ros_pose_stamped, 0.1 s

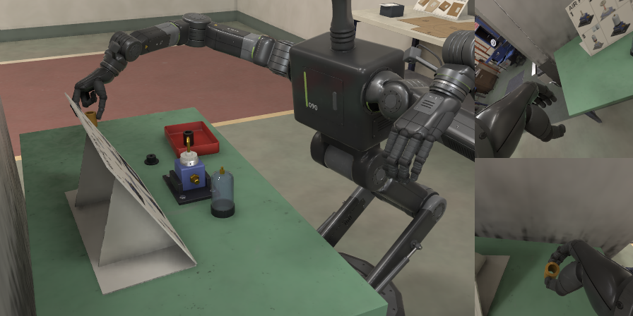R 640 -369 136, 23 42 -88, 88 -47 0, 26, tips 15 25 124, 23 65 125, 6 67 125, -10 43 56, -22 42 51. L 350 457 242, 0 0 -100, -100 0 0, 52, tips 15 -13 124, 21 -80 125, 4 -80 125, -12 -81 122, -28 -83 109. Base. Camera 1032 918 652, -51 -73 -45, -82 57 0
right_pose: {position: {x: 0.6396, y: -0.3685, z: 0.1360}, orientation: {x: -0.832, y: -0.498, z: -0.211, w: 0.124}}
right_gripper: {position: 0.0262}
right_thumb: {thumb_x: 0.0146, thumb_y: 0.0249, thumb_z: 0.1243}
right_index: {index_x: 0.0235, index_y: 0.0655, index_z: 0.1253}
right_middle: {middle_x: 0.0064, middle_y: 0.0667, middle_z: 0.1255}
right_ring: {ring_x: -0.0097, ring_y: 0.0426, ring_z: 0.0560}
right_little: {little_x: -0.0218, little_y: 0.0417, little_z: 0.0509}
left_pose: {position: {x: 0.3500, y: 0.4568, z: 0.2423}, orientation: {x: 0.707, y: -0.707, z: 0.000, w: 0.001}}
left_gripper: {position: 0.0518}
left_thumb: {thumb_x: 0.0149, thumb_y: -0.0134, thumb_z: 0.1242}
left_index: {index_x: 0.0209, index_y: -0.0803, index_z: 0.1254}
left_middle: {middle_x: 0.0041, middle_y: -0.0802, middle_z: 0.1252}
left_ring: {ring_x: -0.0124, ring_y: -0.0812, ring_z: 0.1216}
left_little: {little_x: -0.0275, little_y: -0.0830, little_z: 0.1093}
base: {forward: 0.0000, left: 0.0000, turn_left: 0.000}

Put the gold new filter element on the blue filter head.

right_pose: {position: {x: 0.6148, y: -0.3154, z: 0.1500}, orientation: {x: -0.800, y: -0.547, z: -0.202, w: 0.141}}
right_gripper: {position: 0.0109}
right_thumb: {thumb_x: 0.0155, thumb_y: 0.0339, thumb_z: 0.1223}
right_index: {index_x: 0.0235, index_y: 0.0603, index_z: 0.1243}
right_middle: {middle_x: 0.0063, middle_y: 0.0625, middle_z: 0.1242}
right_ring: {ring_x: -0.0097, ring_y: 0.0428, ring_z: 0.0558}
right_little: {little_x: -0.0215, little_y: 0.0417, little_z: 0.0509}
left_pose: {position: {x: 0.3500, y: 0.4567, z: 0.2421}, orientation: {x: 0.707, y: -0.707, z: 0.000, w: 0.001}}
left_gripper: {position: 0.0522}
left_thumb: {thumb_x: 0.0154, thumb_y: -0.0130, thumb_z: 0.1242}
left_index: {index_x: 0.0209, index_y: -0.0805, index_z: 0.1254}
left_middle: {middle_x: 0.0041, middle_y: -0.0798, middle_z: 0.1254}
left_ring: {ring_x: -0.0124, ring_y: -0.0804, ring_z: 0.1216}
